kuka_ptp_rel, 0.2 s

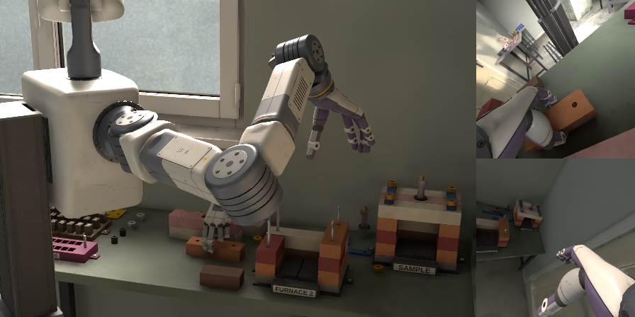R joints 109 89 -75 125 -92 88 -145, 420 -381 491, 0 0 -100, 100 0 0, 96, tips 15 -12 123, 21 106 124, 4 106 125, -13 107 122, -28 104 102. L joints 59 35 -89 60 110 -81 -122, 491 230 31, -1 0 -100, 76 65 0, 48, tips 15 -16 124, 23 -79 125, 6 -79 125, -10 -41 63, -21 -39 58. Torso joints 820. Base. Camera -459 -1431 896, 50 81 -30, 85 -53 0

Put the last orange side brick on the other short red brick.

R: PTP_REL {A1 0.02, A2 0.06, A3 0.02, A4 0.05, A5 0.03, A6 0.01, A7 -0.01}
L: PTP_REL {A1 0.66, A2 0.85, A3 0.25, A4 1.85, A5 -0.02, A6 -0.41, A7 1.24}
L: GRIP(33.0)
L: SET_thumb({thumb_x 0.5, thumb_y -3.2, thumb_z -2.0})
L: SET_index({index_x -1.0, index_y 4.7, index_z -1.5})
L: SET_middle({middle_x 0.0, middle_y 4.2, middle_z -1.6})
L: SET_ring({ring_x 0.0, ring_y -0.1, ring_z -2.6})
L: SET_little({little_x 0.3, little_y 0.5, little_z -1.9})
